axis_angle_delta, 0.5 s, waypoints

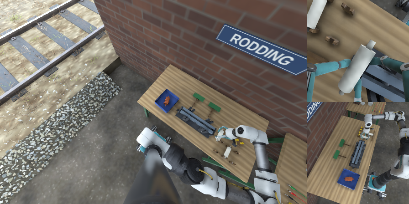R 427 -411 145, 0 0 -100, 0 100 0, 41, tips 0 -22 201, 25 14 200, -25 15 199. Base. Camera 21 21 1120, 29 23 -93, 61 -79 -1

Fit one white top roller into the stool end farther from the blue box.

position: 2.5 11.9 1.4; rotation: 0.97 0.19 0.15 0.2; gripper: 2.6; thumb: 0.0 0.8 -0.2; index: -0.2 -0.5 -0.1; middle: 0.1 -0.5 -0.1
base: 0.0 0.0 0.0
